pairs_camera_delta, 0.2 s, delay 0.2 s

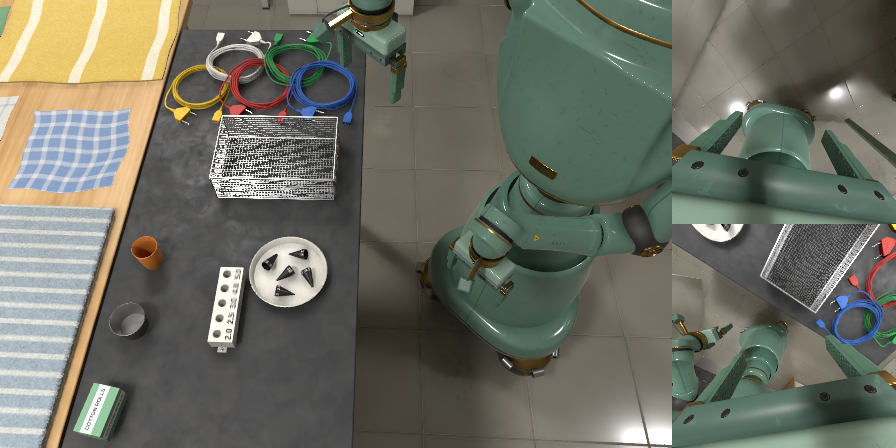R 58 -252 952, 4 52 85, -67 -62 41, 110. L 284 118 1136, 4 52 85, -67 -62 41, 110. Camera 1774, -4 -52 -85

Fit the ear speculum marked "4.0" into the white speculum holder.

R: position x=+1 y=+23 z=+36 | L: position x=+2 y=+22 z=+36 rotation rx=+0.5 ry=+0.2 rz=-0.2
